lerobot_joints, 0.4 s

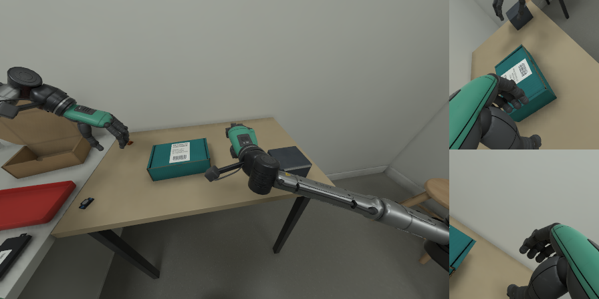R joints 74 30 -79 114 -6 -62 76, 572 68 145, 63 24 -74, 69 27 67, 50, tips 15 14 124, 21 79 126, 4 79 125, -13 80 121, -28 82 109. L joints 64 75 -34 76 111 -94 -67, 489 452 168, 0 0 -100, -36 93 0, 50, tips 16 -15 124, 21 -79 125, 4 -80 126, -13 -80 121, -27 -82 109. Torso joints 196. Base. Head 10 29. Camera 171 15 453, 76 15 -63, 16 -99 -3
{"right_j1.pos": 73.5, "right_j2.pos": 29.5, "right_j3.pos": -78.7, "right_j4.pos": 114.1, "right_j5.pos": -6.3, "right_j6.pos": -62.0, "right_j7.pos": 76.0, "right_grip.pos": 52, "right_thumb_x.pos": 15.4, "right_thumb_y.pos": 14.5, "right_thumb_z.pos": 124.5, "right_index_x.pos": 21.1, "right_index_y.pos": 79.1, "right_index_z.pos": 125.6, "right_middle_x.pos": 4.0, "right_middle_y.pos": 79.2, "right_middle_z.pos": 124.9, "right_ring_x.pos": -12.5, "right_ring_y.pos": 79.6, "right_ring_z.pos": 121.3, "right_little_x.pos": -27.7, "right_little_y.pos": 81.6, "right_little_z.pos": 109.5, "left_j1.pos": 64.2, "left_j2.pos": 74.7, "left_j3.pos": -34.5, "left_j4.pos": 76.4, "left_j5.pos": 111.2, "left_j6.pos": -94.0, "left_j7.pos": -66.8, "left_grip.pos": 52, "left_thumb_x.pos": 15.6, "left_thumb_y.pos": -14.6, "left_thumb_z.pos": 124.3, "left_index_x.pos": 20.8, "left_index_y.pos": -78.9, "left_index_z.pos": 125.3, "left_middle_x.pos": 3.9, "left_middle_y.pos": -79.7, "left_middle_z.pos": 125.7, "left_ring_x.pos": -12.8, "left_ring_y.pos": -80.1, "left_ring_z.pos": 121.4, "left_little_x.pos": -27.4, "left_little_y.pos": -81.9, "left_little_z.pos": 109.1, "t1.pos": 196.1, "forward.pos": 0.0, "left.pos": 0.0, "turn_left.pos": 0.0, "pan.pos": 9.7, "tilt.pos": 28.7}

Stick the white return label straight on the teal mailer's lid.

{"done": true}
